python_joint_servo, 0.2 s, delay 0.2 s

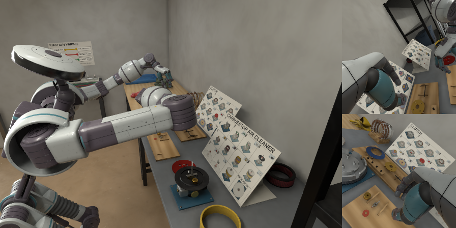R joints 129 12 -101 113 -123 78 -86, 621 198 139, 2 -1 -100, 97 24 2, 32, tips 21 32 154, 34 84 155, 9 84 154. L joints 85 65 -29 83 118 -78 -48, 748 446 309, 18 -34 -92, -44 81 -39, 12, tips 22 -35 153, 23 -81 155, 9 -54 92. Torso joints 420. Base. Camera 276 -925 774, 31 85 -43, 94 -35 -1
right.servo_j([2.254, 0.217, -1.769, 1.981, -2.146, 1.368, -1.506])
right.gripper.move(0.032)
right.move_thumb(0.021, 0.032, 0.154)
right.move_index(0.034, 0.084, 0.155)
right.move_middle(0.009, 0.084, 0.154)
left.servo_j([1.490, 1.133, -0.508, 1.456, 2.051, -1.359, -0.837])
left.gripper.move(0.012)
left.move_thumb(0.022, -0.035, 0.153)
left.move_index(0.023, -0.081, 0.155)
left.move_middle(0.009, -0.054, 0.092)
torso.move(0.420)
base.move(0.000, 0.000, 0.000)

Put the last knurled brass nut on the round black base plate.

right.servo_j([2.184, 0.087, -1.812, 1.858, -2.223, 1.303, -1.507])
right.move_middle(0.010, 0.085, 0.154)
left.servo_j([1.485, 1.133, -0.508, 1.457, 2.052, -1.355, -0.839])
left.gripper.move(0.013)
torso.move(0.421)
